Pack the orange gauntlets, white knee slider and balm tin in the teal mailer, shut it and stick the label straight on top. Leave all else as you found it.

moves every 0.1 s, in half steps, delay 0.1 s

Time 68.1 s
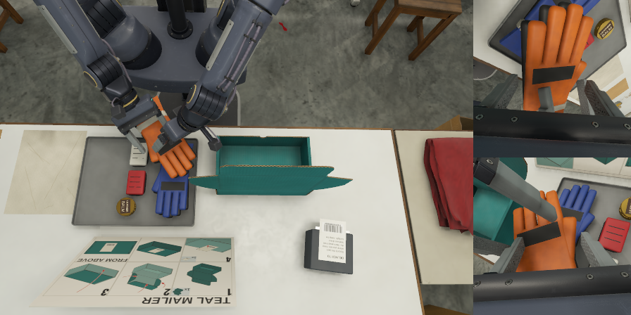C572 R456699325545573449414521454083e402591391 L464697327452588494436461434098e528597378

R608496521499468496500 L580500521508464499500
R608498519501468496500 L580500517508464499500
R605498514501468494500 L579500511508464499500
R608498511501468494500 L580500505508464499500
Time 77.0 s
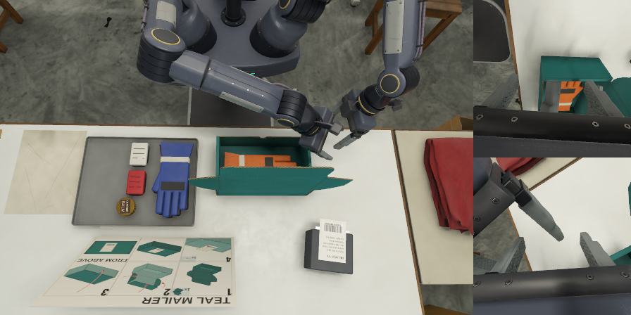C572 R583700326570571488462522410080e466638353 L582700336466593485503485401096e587597404

B484548500
B487541500
B490529500
B494516500
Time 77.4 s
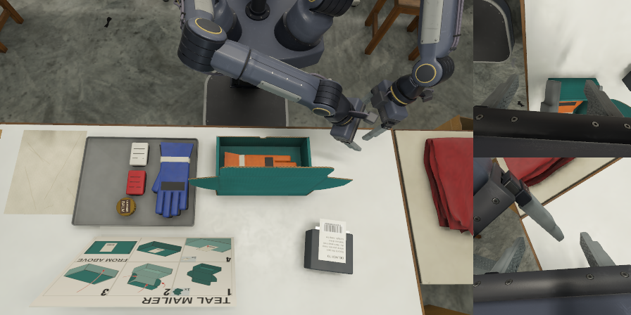C572 R604700332569571488462522410080e490638361 L604700343466593485503485401096e611597412

hold
hold
hold
hold
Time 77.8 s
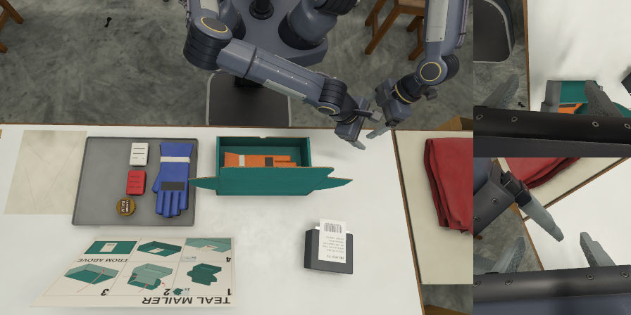C572 R604699333570571488462522410080e491638361 L604700343466593485503485401096e612597412

hold
hold
hold
R462500501496504499484 L496496499496504499500
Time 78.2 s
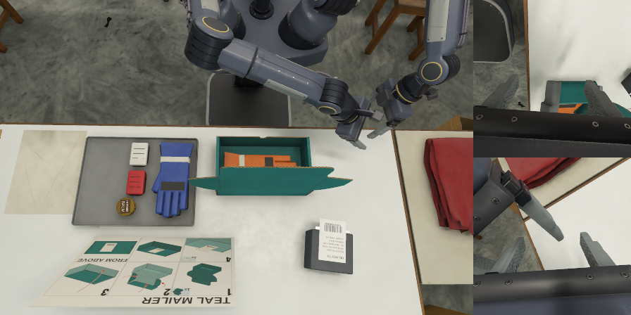C572 R605700333570571488462522410080e491638361 L604700343466593485503485401096e612597412

R425504502490510499500 L496496497494506499500
R399504500488514498500 L494494497492508499500
R395506502488514498500 L495494495490510501500
R393506501488512500500 L495496495490510501500
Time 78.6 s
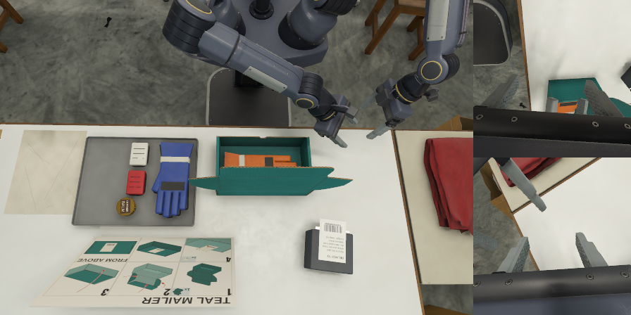C572 R589700333569569478455516412064e481629365 L604700342465592482498481402096e612597413

R389508501488514500500 L495496495490510501500
R391508501488514500500 L495494495492510499500
R391506503486514500500e525420582 L497494495492510499500
R389502501486514498500e523440570 L495494495490510501500
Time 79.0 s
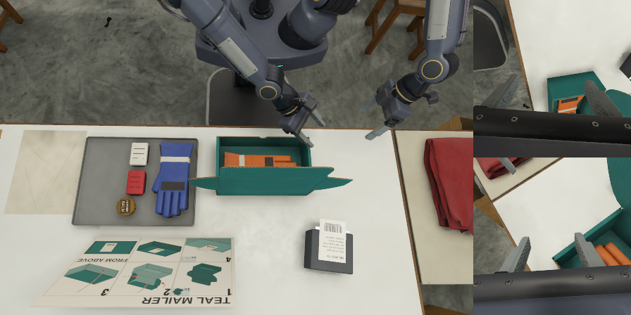C572 R565702332566566464447508416064e476611379 L603699341464591479490474404096e613597413

R389502497486516498500e507460551 L495496495490510501500
R387504499486516500500 L495496495490510501500
R391506499486514500500 L495496495490510499500
R387506501486516500500 L493494495490512499500
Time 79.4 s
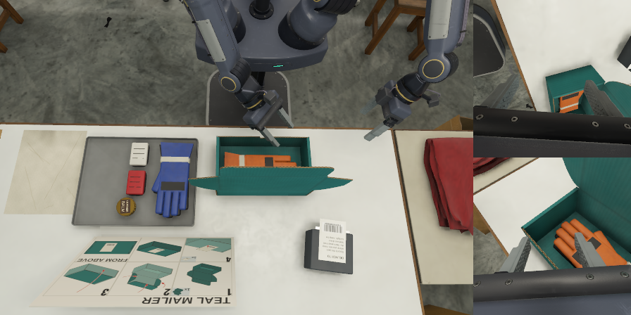C572 R537703332562559449436500423064e476601393 L602698339462589475482466408096e614597414

R389504501486516500500 L493494495490512501500
R391504501486516500500 L497494495490510501500
R389504501486516500500 L497494495490510501500
R387504501486516498500 L493494495488512500500
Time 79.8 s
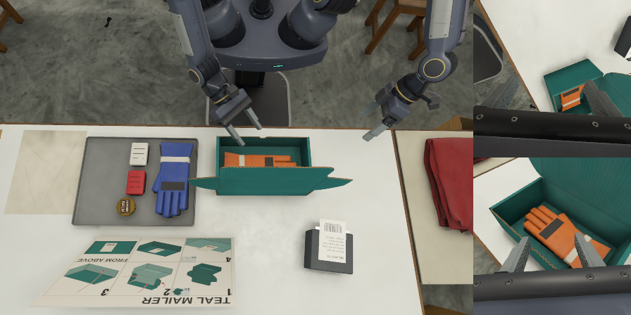C572 R516704332556554437429493430064e471600395 L601697338460587472476460412096e614597414

R389504501484516498500 L493494495488512500500
R387506501484518500500 L495494493490512501500
R391504501486518500500 L495492493490512499500
R389506503490518499500 L495494493488512498500
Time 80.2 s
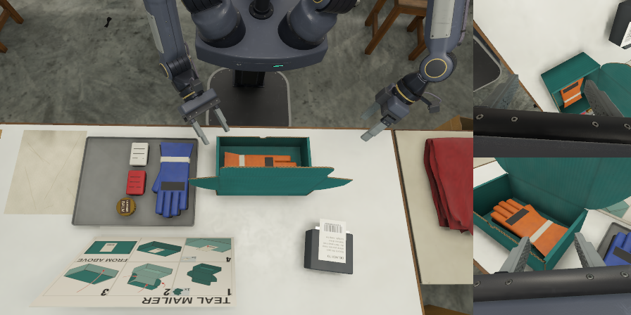C572 R492705332547546425420486441064e462602395 L600696336457585469468453418096e615597414

R387508503498520498500 L495494495486512500500
R389512503506522497500 L495494495486514500500
R391514503512524498500 L495492493488516500500
R386516505516526498500 L493492491486516500500
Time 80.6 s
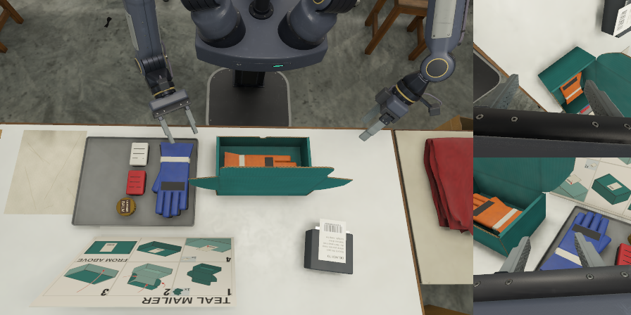C572 R467708332536545419412488454064e453605396 L599695334454582465459446427096e616598415

R386518507518528498500 L491492491484518500500
R396520508519530496500 L493492493484518502500
R404522507521532497500 L493492491482518502500
R418524507520532499500 L493492491482518500500
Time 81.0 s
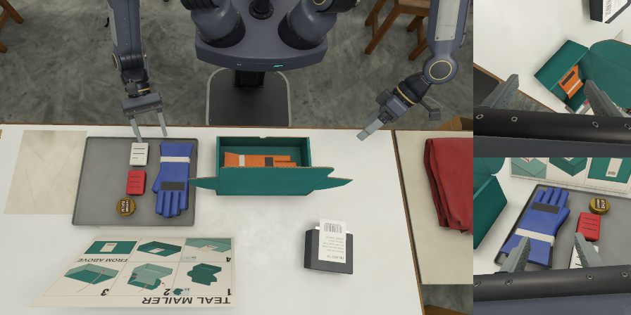C572 R443712333520556420404495473064e449605399 L597694332448577462451437440096e618599414

R435526505520532499500 L491490491482520500500
R455530506521530497500 L491490491484520500500
R471528506519528496500 L493492493484518502500
R487516504512518500500 L497494495490510501500
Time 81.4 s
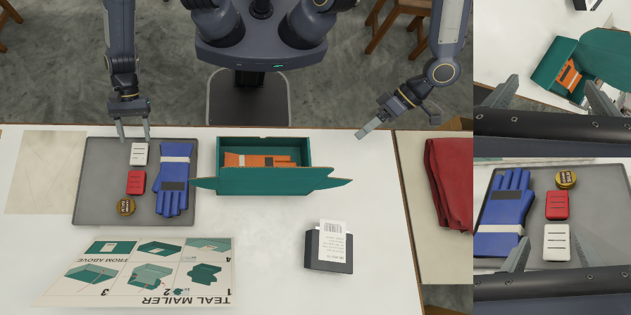C572 R430718334503568427400500495064e449606398 L595692329443572461443431456096e619600413

R495504503
hold
R500498502500500500500
hold
L500500502
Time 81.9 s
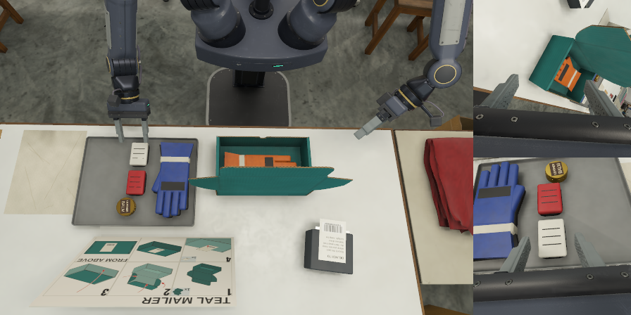C572 R429720334499571429400500501064e450606397 L595692329442571460442429460096e620600412

hold
R502500500 L499500504
R504500501 L501500504
hold
hold
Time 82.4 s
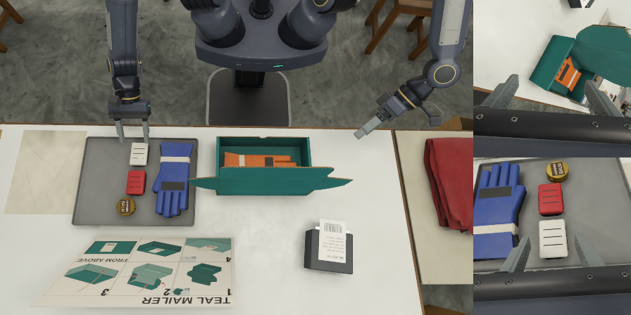C572 R430720334499571429400500501064e450606397 L595692329442571460442429460096e620600412

hold
R498520482
R499542464500502500500
R500550468
R500542482
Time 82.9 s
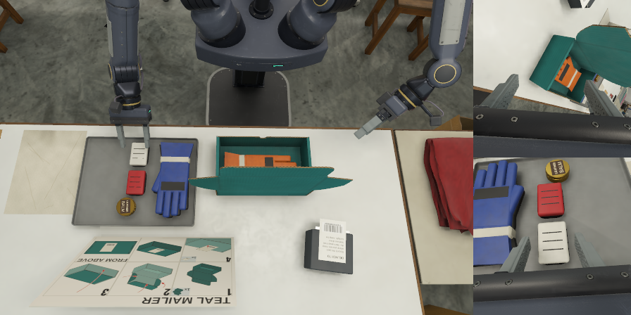C572 R430725330499571429400500501064e450610390 L595692329442571460442429460096e620600412

R499530492
R500520500
R500510502e506512485
hold
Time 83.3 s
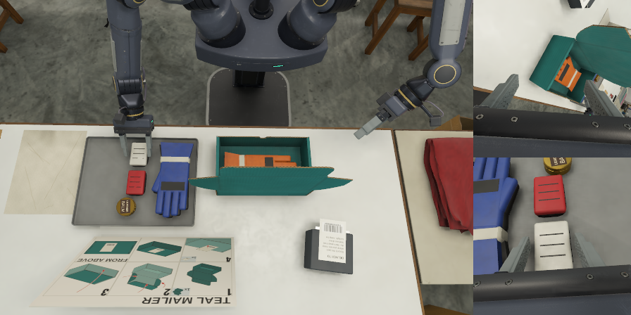C572 R430732327499571429400500501064e450616383 L595692329442571460442429460096e620600412

hold
hold
R502498502500500500482
hold
R500498500
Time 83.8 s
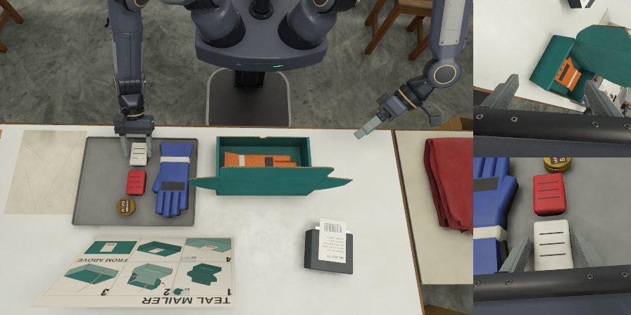C572 R430733327499571429400500502064e451617382 L595692329442571460442429460096e620600412

hold
hold
hold
R500496502
R500484502500500500491
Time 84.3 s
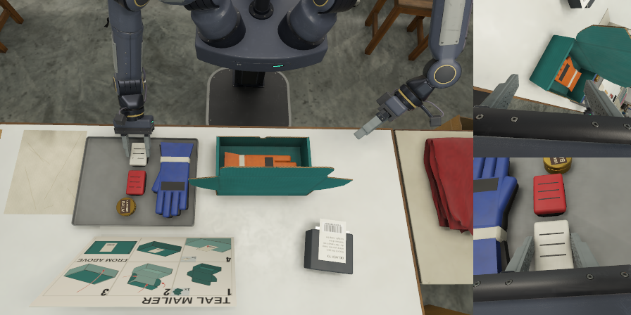C572 R430732327499571429400500502053e451617382 L595692329442571460442429460096e620600412

R504468503500498500500
R518442500500486500500
R537422497498472500500
R561422494500466500500
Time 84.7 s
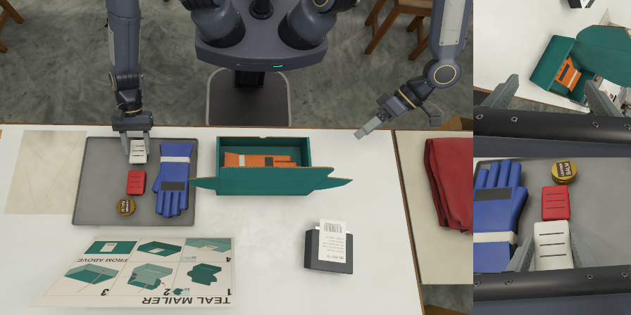C572 R432723327504571429400500494053e451611388 L595692329442571460442429460096e620600412

R584430491500464500500
R601444488500466500500
R605456488500470498500
R609466487500472498500
